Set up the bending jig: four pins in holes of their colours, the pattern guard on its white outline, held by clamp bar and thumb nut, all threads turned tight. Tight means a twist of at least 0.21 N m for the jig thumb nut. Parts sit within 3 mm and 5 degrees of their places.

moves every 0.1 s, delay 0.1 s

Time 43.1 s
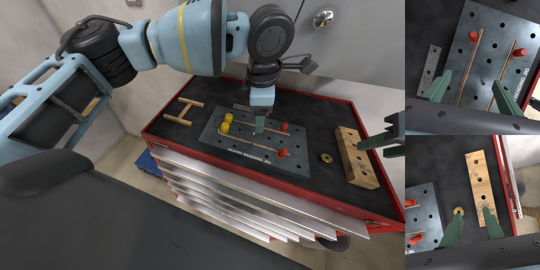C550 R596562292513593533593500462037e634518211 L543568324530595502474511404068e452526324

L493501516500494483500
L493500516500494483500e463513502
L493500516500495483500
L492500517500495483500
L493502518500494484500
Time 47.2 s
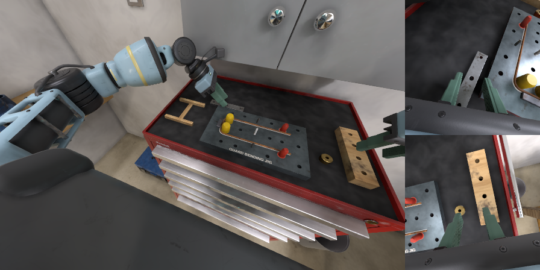C550 R596562292514593533593500462037e635519212 L524577358568572489485499401038e421547325

hold
L512517499501499501500
hold
hold
hold
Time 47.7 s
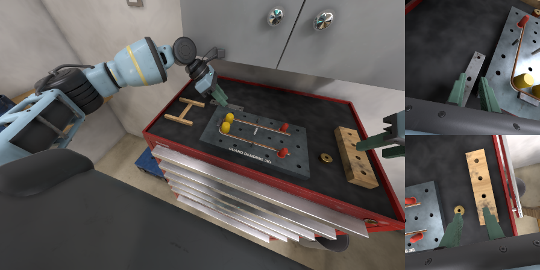C550 R596562292514593533593500462037e635519213 L524577357568572488484498401018e421547326

L510517507
hold
hold
hold
hold
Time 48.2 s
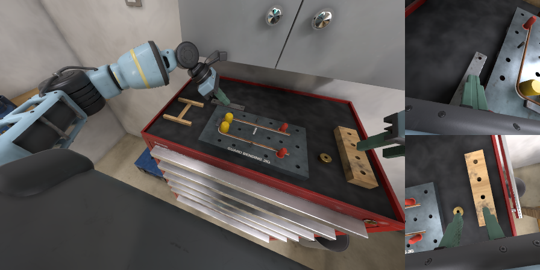C550 R596563292513593533593500462037e634519212 L526579358569572490486500401000e422548325

hold
L498508500500500501537
hold
hold
hold
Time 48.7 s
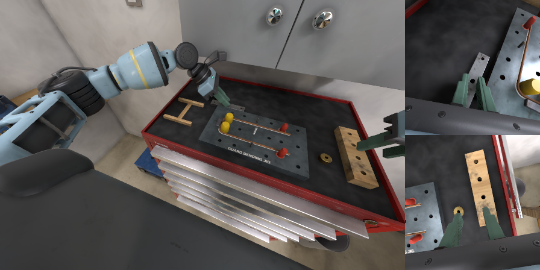C550 R596563292513593533593500462037e634519212 L526579358570571491487501401023e421549325

hold
hold
L498507496
L494503496
L489497497
